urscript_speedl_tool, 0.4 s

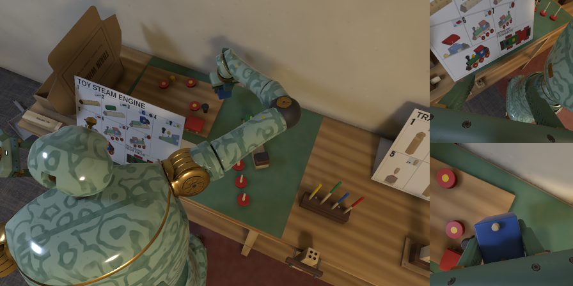R 21 1032 776, -8 97 24, 96 1 28, 50. L -544 913 418, 67 70 24, 34 0 -94, 84. Base. Camera 1131, -1 89 46, 100 1 0

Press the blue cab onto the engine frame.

speedl(in_tool([-0.068, -0.111, -0.051, -0.02, -0.11, 0.21]), a=5) # right
rq_move(163) # right
speedl(in_tool([0.000, 0.000, 0.000, 0.00, 0.00, 0.00]), a=5) # left
rq_move(60) # left
set_base([0.000, 0.000, 0.000])
